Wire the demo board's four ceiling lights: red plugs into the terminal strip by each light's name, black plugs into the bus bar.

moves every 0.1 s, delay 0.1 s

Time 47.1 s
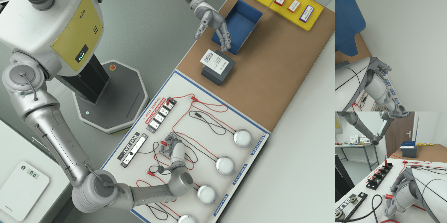C579 R502771268446579531549500587011t516531622i518569623m507547580r489544571e451681226 L545691352487491401408465516104t509510633i525388635m506387635r489387631e492743461

R498508501
Ri498505502
Ri498506503
Ri497508504
Rt500501500i498504503
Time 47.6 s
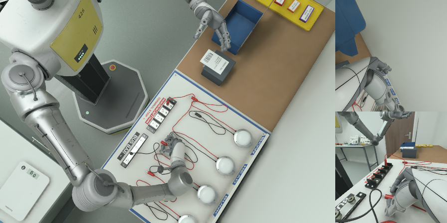C579 R502772268448579532550498587008t517532622i519566621m507547580r489544571e451683227 L545691352487491401408465516104t509510633i525388635m506387635r489387631e492743461

Rt501504500i499500503
Ri499499502
Rt501504500i499499502
Rt500504500i499498502
Rt500499500
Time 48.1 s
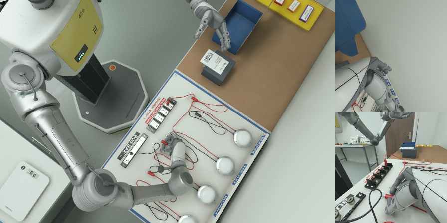C579 R503771268448579532550498587001t517536622i520561622m507547580r489544571e451683227 L545691352487491401408465516104t509510633i525388635m506387635r489387631e492743461

Ri500498502
Rt500503499i499500500
Rt501510498i500496498m500500498r500500498
Rt501515495i501492495m500500496r500500497
Rt501515495i501490495r500500497
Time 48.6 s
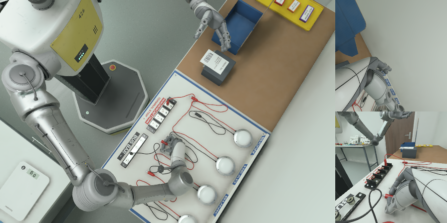C579 R503771268448579532550498587000t517536622i520559622m507547579r489544570e451683227 L545691352487491401408465516104t509510633i525388635m506387635r489387631e492743461

R497504499t502516494m500500497r500500497
R497500499499500501500t502516494m500500497r500500497
R496493499500498498500t501516494i502489494m500500497r500500497
R496485501501495494500t501515494m500500497r500500497
R495478504501493490500t501512495i502489494m500500497r500501497
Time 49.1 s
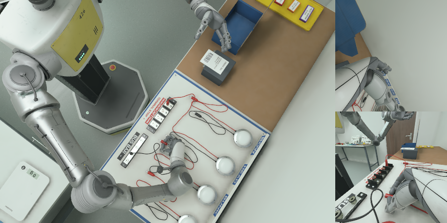C579 R502770268449581531547496588000t518538622i519560623m507547573r489544565e450682226 L545691352487491401408465516104t509510633i525388635m506387635r489387631e493744461

R494477506501492489500t500508497i501494496m500500497r500501497
R496485504502495493500t500506498i501495497m500500497
R499495501t500507498i501494497m500501497r500501498
Rt501507498i501495498
Rt501507498m500501499r500501499
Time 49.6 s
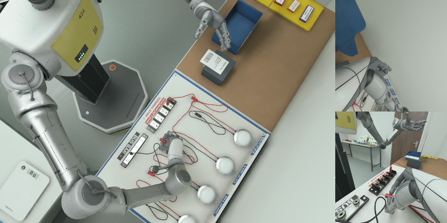C579 R501763270457586528539489592000t518538623i519560623m507548568r489545561e446676223 L545691352487491401408465516104t509510633i525388635m506387635r489387631e492743461

Rr499501499
R498499501t501507497
R498497501500499498500
R498495501501497495500
R497492501502494491500
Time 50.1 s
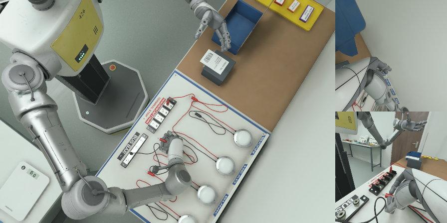C579 R501762270458587528537488592000t518538622i519561623m507548568r488546560e446676223 L545691352487491401408465516104t509510633i525388635m506387635r489387631e492743461

R496490502502492488500
R496488502502490486500
R496486503503489485500
R495485503503490485500
R495484503503490485500
